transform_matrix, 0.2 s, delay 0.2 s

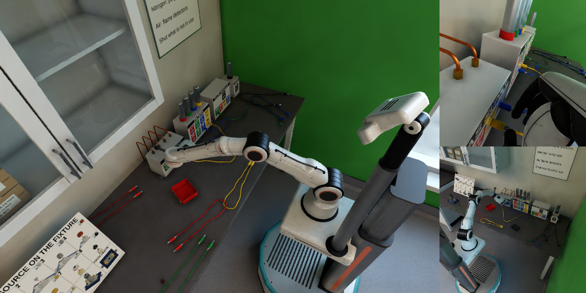R 834 50 908, 34 -10 -93, 1 -99 11, 10, tips 24 43 155, 25 89 157, 9 61 101, -14 58 90, -30 56 80. Base. Camera 72 743 2049, 39 -55 -73, -85 -51 -7
matrix: 0.940 0.010 0.342 0.834 0.046 -0.994 -0.099 0.050 0.339 0.109 -0.934 0.908; gripper: 0.010; thumb: 0.024 0.043 0.155; index: 0.025 0.089 0.157; middle: 0.009 0.061 0.101; ring: -0.014 0.058 0.090; little: -0.030 0.056 0.080
base: 0.000 0.000 0.000

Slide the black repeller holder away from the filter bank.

matrix: 0.949 0.061 0.309 0.797 0.081 -0.995 -0.054 0.034 0.304 0.076 -0.950 0.942; gripper: 0.009; thumb: 0.025 0.045 0.155; index: 0.025 0.088 0.156; middle: 0.009 0.062 0.106; ring: -0.014 0.057 0.093; little: -0.030 0.056 0.084
